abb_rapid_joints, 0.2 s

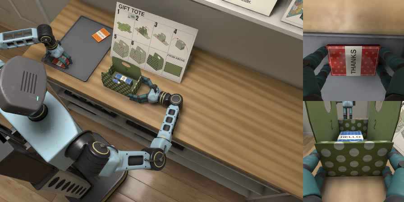R joints 37 32 -42 72 126 -82 -2, 463 -58 833, -25 95 -17, 97 25 0, 103, tips 19 -58 132, 19 61 131, -19 60 132, -19 -58 132. L joints 114 103 -123 134 -101 87 138, 313 371 818, 0 0 -100, -27 96 0, 84, tips 18 50 132, 19 -50 132, -19 -50 132, -19 50 132. Torso joints 603. Base. Camera 69 -490 1929, 32 27 -91, 66 -75 1
T_ROB_R: MoveAbsJ [36.5,32.0,-42.3,72.3,126.3,-81.8,-2.2], vmax, fine, tool0;
T_ROB_R: g_MoveTo 103.2;
T_ROB_R: Set_thumb [18.6,-58.1,131.5];
T_ROB_R: Set_index [18.6,61.3,131.2];
T_ROB_R: Set_middle [-18.6,60.4,131.7];
T_ROB_R: Set_ring [-18.6,-58.1,131.8];
T_ROB_L: MoveAbsJ [114.0,103.3,-123.0,133.6,-100.6,86.7,138.0], vmax, fine, tool0;
T_ROB_L: g_MoveTo 84.0;
T_ROB_L: Set_thumb [18.3,49.8,131.7];
T_ROB_L: Set_index [18.6,-50.3,132.1];
T_ROB_L: Set_middle [-18.6,-50.1,132.2];
T_ROB_L: Set_ring [-18.6,50.4,132.1];
Set_torso [602.6];
Set_base [0.0,0.0,0.0];

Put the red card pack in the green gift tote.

T_ROB_R: MoveAbsJ [36.5,32.0,-42.3,72.2,126.3,-81.8,-2.3], vmax, fine, tool0;
T_ROB_R: g_MoveTo 88.1;
T_ROB_R: Set_thumb [18.2,-25.2,133.5];
T_ROB_R: Set_index [17.6,13.2,132.2];
T_ROB_R: Set_middle [-19.6,22.4,133.7];
T_ROB_R: Set_ring [-19.6,-22.1,132.8];
T_ROB_L: MoveAbsJ [114.8,103.2,-121.5,133.7,-99.0,88.5,138.0], vmax, fine, tool0;
T_ROB_L: g_MoveTo 69.0;
T_ROB_L: Set_thumb [18.3,40.3,132.0];
T_ROB_L: Set_index [18.6,-34.0,132.4];
T_ROB_L: Set_middle [-18.6,-34.8,132.5];
T_ROB_L: Set_ring [-18.6,34.2,132.4];
